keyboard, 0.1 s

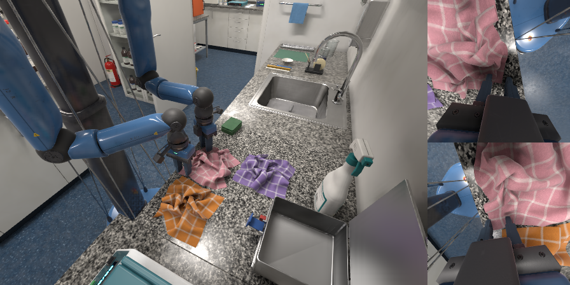R -109 566 486, 4 100 -2, 89 -4 -45, 30. L -28 566 621, 3 100 -4, -61 5 79, 30. Base. Camera 580, 0 66 75, 100 -1 0

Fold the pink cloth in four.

R> l1 L> k1 l1
